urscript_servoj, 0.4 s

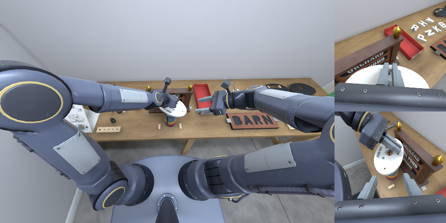R joints 88 -9 62 124 49 63 61, 367 -185 280, 33 71 -62, 90 -43 0, 60. L joints -43 27 -9 120 31 -5 136, 457 -72 242, 58 -51 -64, -66 -75 0, 8. Torso joints 587. Base. Head -3 56. Camera 42 -5 729, 55 -3 -83, -6 -100 0
servoj([1.5381, -0.1641, 1.0852, 2.1655, 0.8477, 1.1036, 1.0718]) # right
rq_move(117) # right
servoj([-0.7421, 0.4630, -0.1633, 2.0875, 0.5357, -0.0937, 2.3720]) # left
rq_move(237) # left
set_torso([0.587])
set_base([0.000, 0.000, 0.0000])
set_head([-0.0561, 0.9825])

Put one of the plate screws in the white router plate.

servoj([-0.7581, 0.4647, -0.1843, 2.0855, 0.5410, -0.0856, 2.3657]) # left
rq_move(255) # left
